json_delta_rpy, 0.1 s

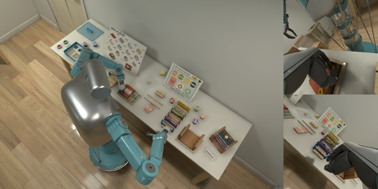R 329 -361 972, 0 0 -100, 95 30 0, 11, tips 15 33 125, 22 60 126, 4 60 125. L 308 193 829, 0 1 -100, 32 95 1, 9, tips 18 -29 106, 18 -64 108, 6 -43 74. Base. Camera -90 -664 2438, 28 40 -87, 82 -57 1

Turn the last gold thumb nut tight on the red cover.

{"left": {"position": {"x": 0.3, "y": 1.1, "z": -0.1}, "rotation": {"roll": 0.4, "pitch": 0.3, "yaw": 10.2}}}
